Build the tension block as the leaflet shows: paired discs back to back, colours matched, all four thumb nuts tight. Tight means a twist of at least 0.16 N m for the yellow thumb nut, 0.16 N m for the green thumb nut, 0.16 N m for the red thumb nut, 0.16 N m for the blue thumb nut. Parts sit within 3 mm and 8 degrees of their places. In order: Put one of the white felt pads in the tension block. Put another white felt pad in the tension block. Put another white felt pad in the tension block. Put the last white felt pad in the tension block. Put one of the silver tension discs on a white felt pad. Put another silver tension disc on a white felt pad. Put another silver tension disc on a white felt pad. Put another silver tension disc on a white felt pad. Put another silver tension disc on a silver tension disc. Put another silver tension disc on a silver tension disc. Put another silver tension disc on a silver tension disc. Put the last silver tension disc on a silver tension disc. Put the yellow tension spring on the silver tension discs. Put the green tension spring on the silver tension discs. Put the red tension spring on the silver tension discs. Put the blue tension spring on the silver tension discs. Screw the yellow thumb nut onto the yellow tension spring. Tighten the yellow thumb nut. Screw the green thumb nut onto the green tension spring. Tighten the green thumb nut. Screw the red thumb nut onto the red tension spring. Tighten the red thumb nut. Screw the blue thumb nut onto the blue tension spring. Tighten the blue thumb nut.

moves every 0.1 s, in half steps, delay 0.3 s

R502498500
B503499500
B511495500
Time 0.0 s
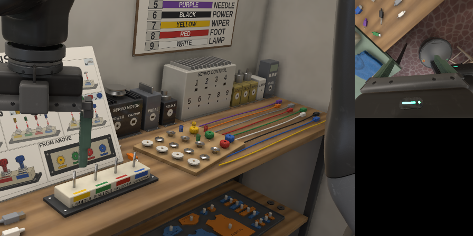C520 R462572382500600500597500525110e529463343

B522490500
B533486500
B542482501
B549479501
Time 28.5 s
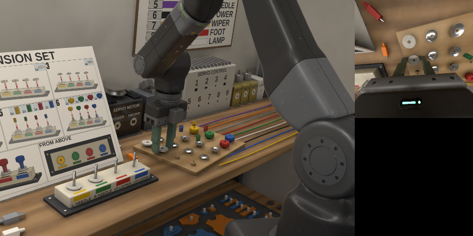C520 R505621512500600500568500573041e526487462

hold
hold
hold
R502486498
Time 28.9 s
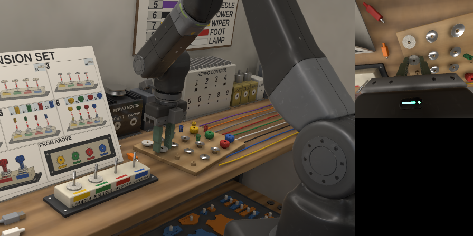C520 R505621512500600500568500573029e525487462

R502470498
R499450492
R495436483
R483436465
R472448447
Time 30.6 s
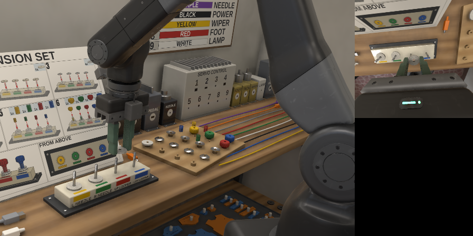C520 R480606467501600500568499573029e522474429

hold
hold
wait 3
R502502498
R502506498
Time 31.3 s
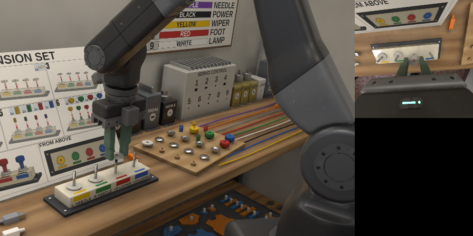C520 R480607467500600500568500573029e521475429

R502510498
R502510500
R502510500
R502510498
R502510498
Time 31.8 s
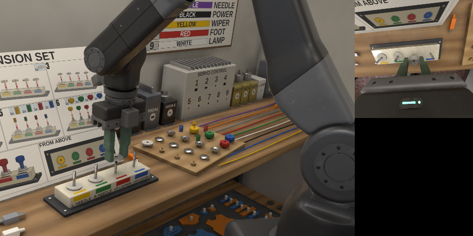C520 R480609466500600500568500573029e519475430

R502510500
R502510500
R502510498
R502510498
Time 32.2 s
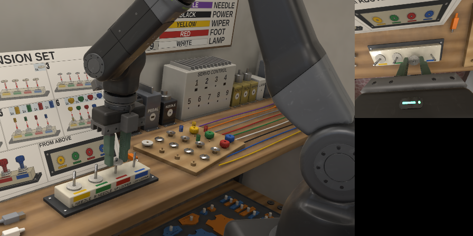C520 R480612466500600500568500573029e518477431

R502510500
R502510500
R502510500
R502510498
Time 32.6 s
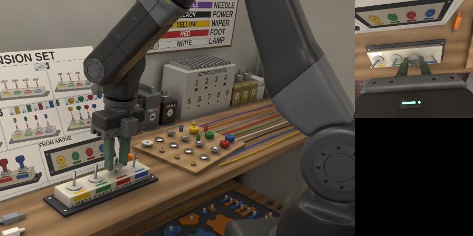C520 R480614466500600500568500573029e516478432

R502510498502500500512
R502506498
hold
hold
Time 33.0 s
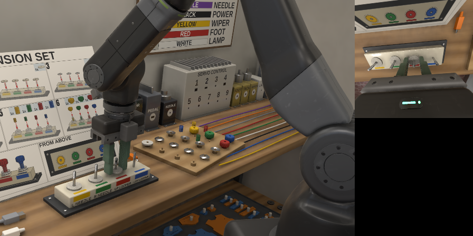C520 R480617467500600500568500573029e514479432

hold
hold
R502486500
R502472500
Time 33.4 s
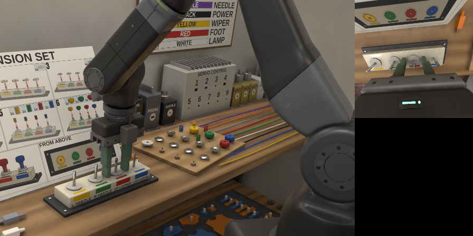C520 R480617466500600501568499573041e514480432

R502456502
R505444509
R511450530
R517462555
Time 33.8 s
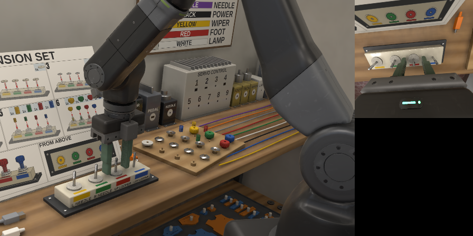C520 R480613467500600501568499573041e518477431

R522478578
R526490593
R529496598
R529498600500500500500
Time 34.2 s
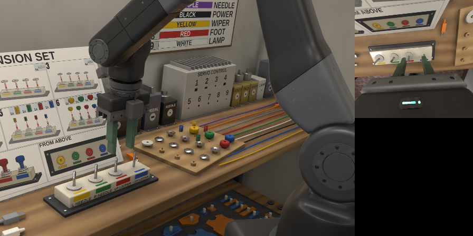C520 R482604476500600501568499573041e524474434

R529500600
R529502598
R528514590
R524528579
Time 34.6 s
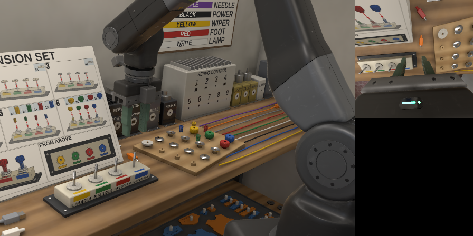C520 R488603497500600500568500573041e525478447

R515542555
R509550530
R506542513
R504528503
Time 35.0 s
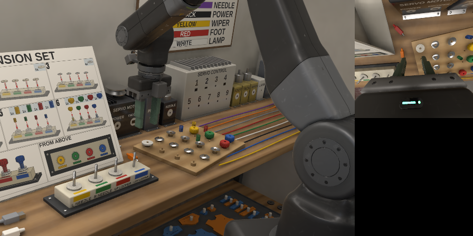C520 R494609517500600500568500573041e525486459

R502512498
hold
hold
hold
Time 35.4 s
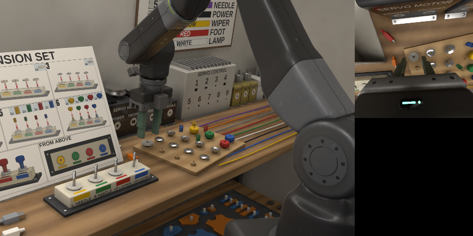C520 R494616519501600500568500573041e523490462

hold
R502500498
R502504498
R502508498
R502508498
R502510498
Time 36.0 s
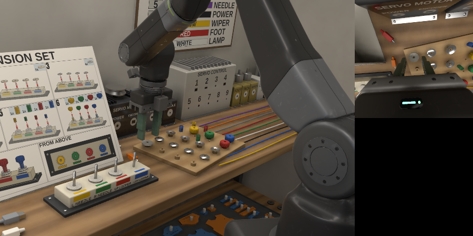C520 R494617519500600500568499573041e522490462

R502510498
R502510498
R502510498
R502508498
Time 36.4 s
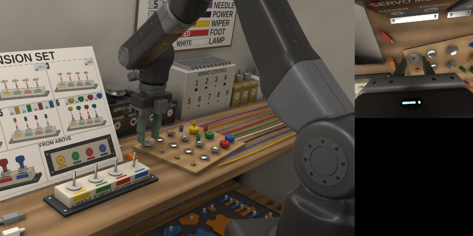C520 R495619519500600500568499573041e522491463

hold
R500500500
R500500500500500502475
R502498498
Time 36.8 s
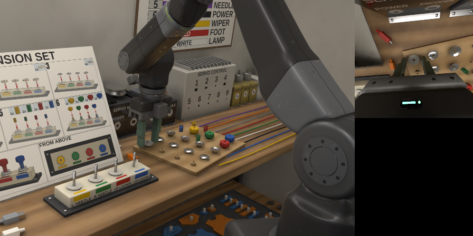C520 R495621519501600500568499573041e521492464

R502498498500500500500
R502498498
hold
hold
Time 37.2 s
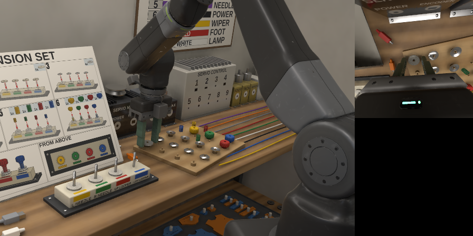C520 R495621519500600500568500573038e521492464

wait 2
R502484498
R500468498
R501448492
R499434480
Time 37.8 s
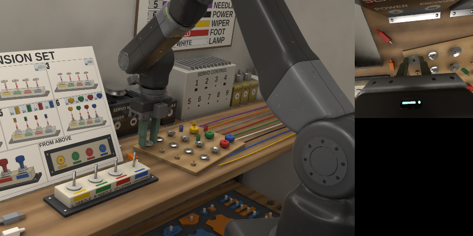C520 R495621519500600500568500573029e521492464

R497434455
R495448432
R492470412
R490488399
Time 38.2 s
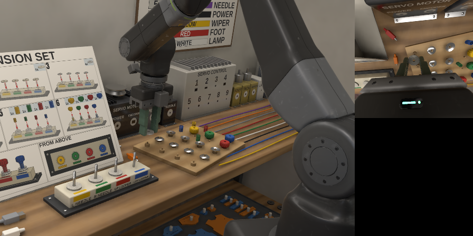C520 R494609516500600500568500573029e526483456

R488496395
R490500397
R492504410
R493510428
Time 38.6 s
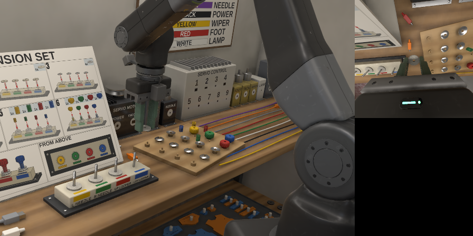C520 R492604496500600501568499573029e527476443

R495514455
R498516477
R502510490
hold
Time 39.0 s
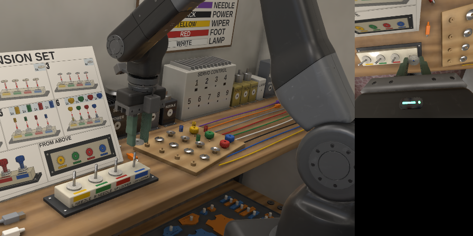C520 R489605478500600501568499573029e526473435

hold
hold
hold
R502500500
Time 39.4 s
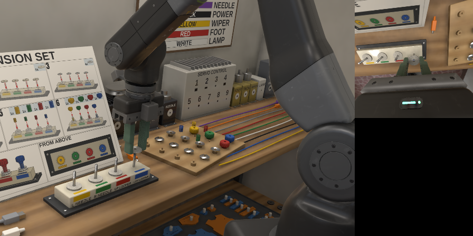C520 R489607476500600500568500573029e525474435

R502502500
R502504500
R502508500
R502510500
R500510498
R500508498
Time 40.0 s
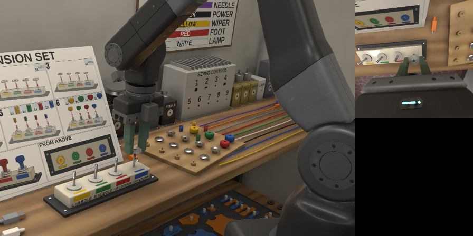C520 R489608476500600500568500573029e524474435

R502510500
R502510500
R502510498
R502510498
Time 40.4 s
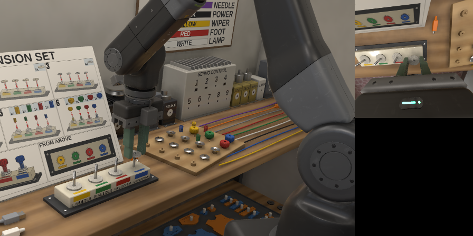C520 R489611476500600500568500573029e522476436

R502510500
R502510500
R502510498
R502510498
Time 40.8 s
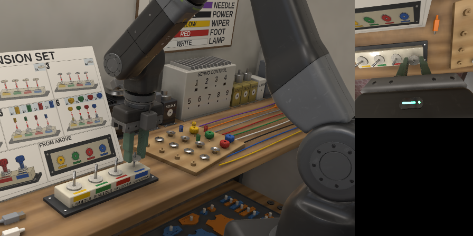C520 R489614476500600500568500573029e521477437

R502510500
R502510500
R502508500500500500512
R502506498
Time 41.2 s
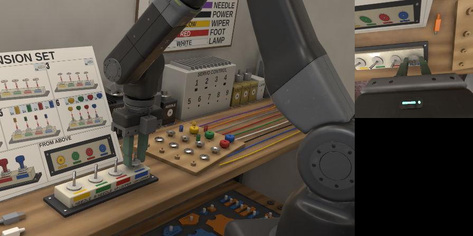C520 R489616476500600500568500573029e519478438

hold
hold
hold
R502498500
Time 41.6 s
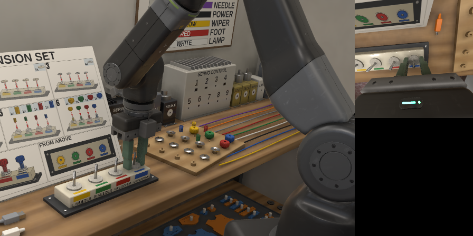C520 R489618476500600500568500573033e518479439

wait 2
R502486498
R502470498
R502450500
R508440503500500500496
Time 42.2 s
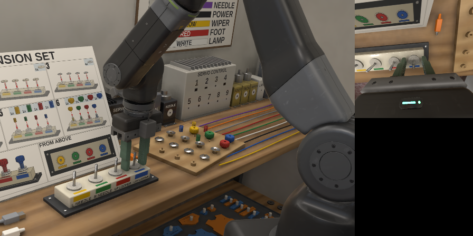C520 R489617477500600500568500573041e519479439

R524446514
R542460529
R563476547
R580488557
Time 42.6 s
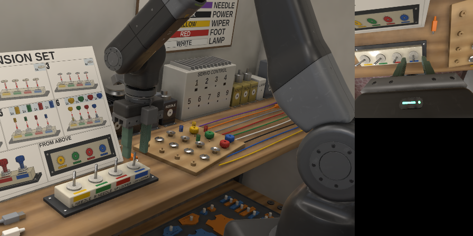C520 R490607477500600500568500573041e527473435

R585496562
R587498563
R587500563
R587504563502500500500
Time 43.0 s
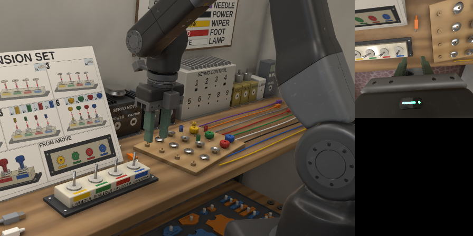C520 R505602488500600500568500573037e536471440

R580516557
R569532550
R549548536
R529556521
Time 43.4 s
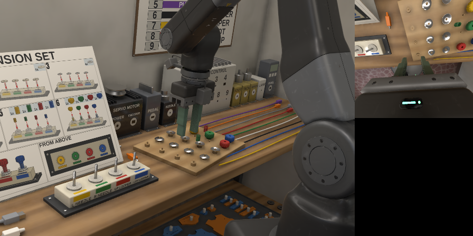C520 R525604503499600500568501573037e543472449

R513546508
R506530501
R502514498
hold
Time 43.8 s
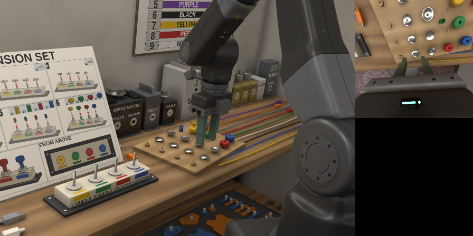C520 R533614509500600500568500573037e542478459

hold
hold
hold
hold
hold
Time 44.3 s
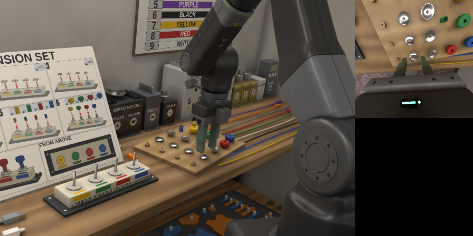C520 R533616509500600500568500573037e542479461

R500498498
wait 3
R500502498
R501506496
R501510496
R500510498
R502510498
R502510498
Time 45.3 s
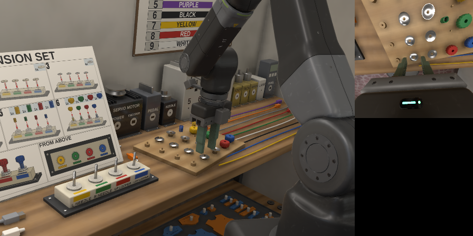C520 R533617509500600500568500573037e541480461

R500510498
R500510498
R500510498
R502508498
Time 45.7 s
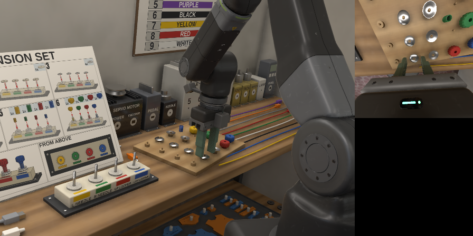C520 R533620509500600500568500573037e540481463

hold
hold
R500498500500500500477
hold
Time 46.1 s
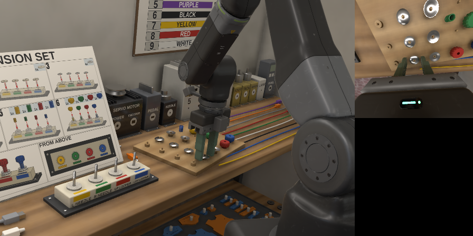C520 R533622508500600500568500573037e539482464

hold
hold
hold
hold
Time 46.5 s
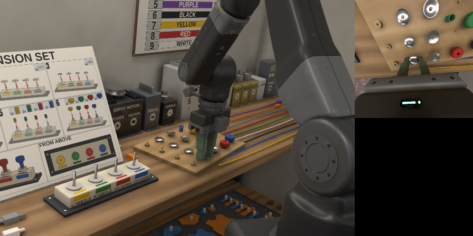C520 R533622509500600500568500573026e539482464

R500486498
R500470498
R497450493
R492434489
R477434476
R459446463
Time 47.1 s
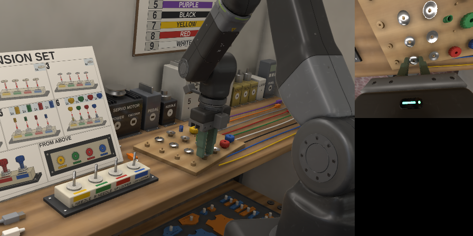C520 R533618508500600500568500573026e541478460

R443464448
R431482436
R426492433
R424496433
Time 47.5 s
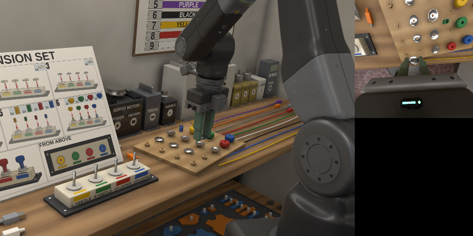C520 R524604501500600501568499573026e542472448

R426500431
R426500431
R426500433
R426500433
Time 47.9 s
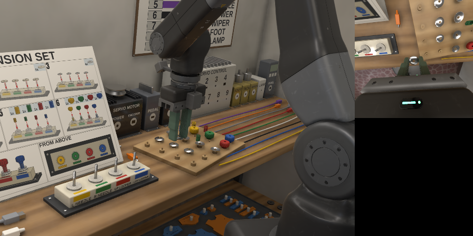C520 R509603488501600501568499573026e535470439

R426500433
R424500431
R424498433
R426498433
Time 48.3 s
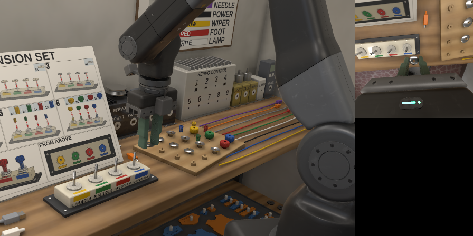C520 R492604473500600501568499573026e528471431

R428500434
R431502438
R440506446
R454510456
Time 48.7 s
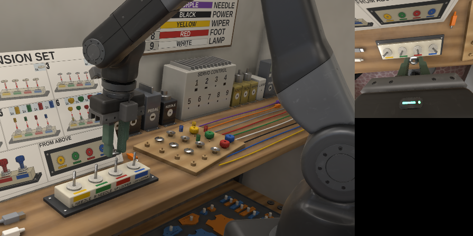C520 R473604457500600501568499573026e520473423

R472514473
R486516488
R497510495
hold
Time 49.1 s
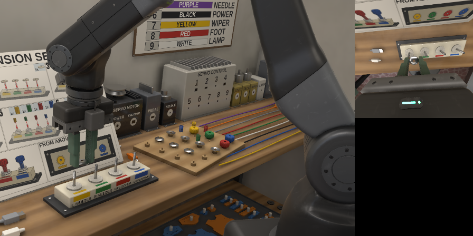C520 R462605448500600500568499573026e514476418

hold
hold
hold
hold
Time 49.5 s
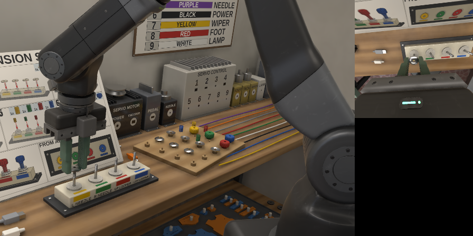C520 R461607447500600500568500573026e513477418

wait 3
R502500500
R502502502
R502504500
R502508500
R502510500
R502510500
R502510498
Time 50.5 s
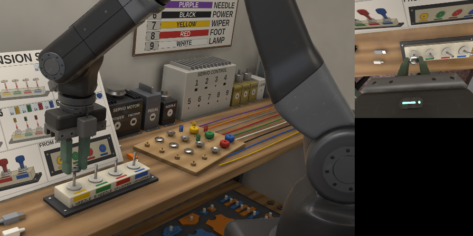C520 R461609447500600500568500573026e512478419

R502510498
R502510500
R502510500
R502510500
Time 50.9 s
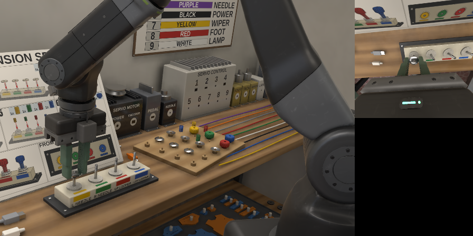C520 R461611447500600500568500573026e510479419

R502510500
R502510500
R502510500
R502510500
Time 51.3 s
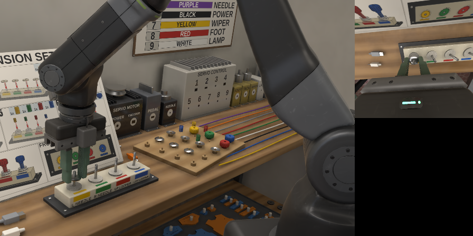C520 R461613447500600500568500573026e509480419

R502510500500500500511
hold
hold
hold
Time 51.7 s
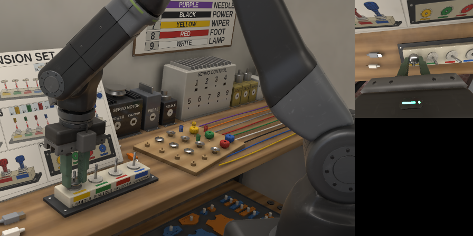C520 R461616447500600500568500573026e507481420

hold
hold
R502486498
R502470500
R504454503
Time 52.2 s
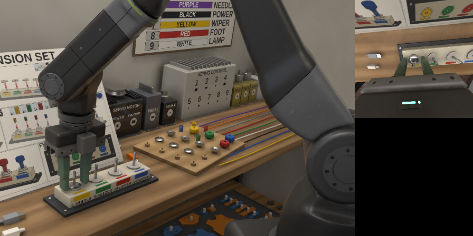C520 R461616447500600500568500573037e507482420

R509446508
R526452526
R545466548
R559480564
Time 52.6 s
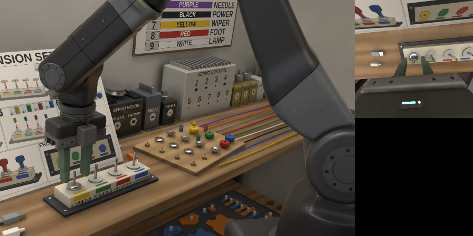C520 R462609447500600500568500573037e513477419

R567490575
R570498580
R571500578
R573498578
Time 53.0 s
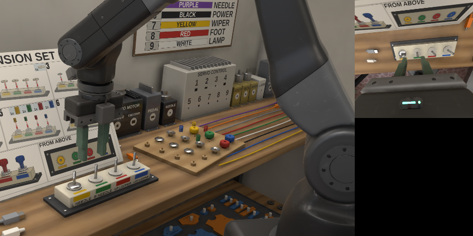C520 R474603461500600500568500573037e522473425

R573498578
R571500578
R571500578
R570498580
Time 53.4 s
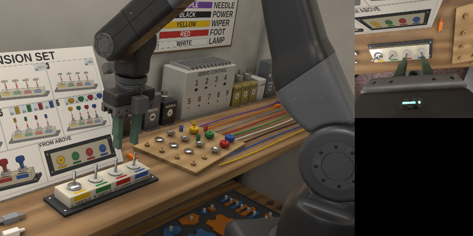C520 R490602479500600500568500573037e528472434

R570498580
R573500578
R571502576
R566514571
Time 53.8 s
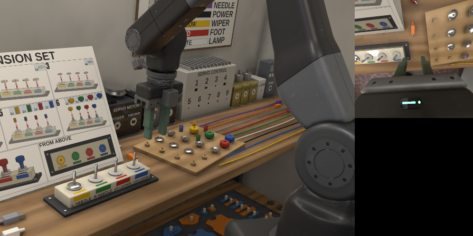C520 R505603496500600500568500573037e534473444

R557530564
R541544545
R524552526
R511544510
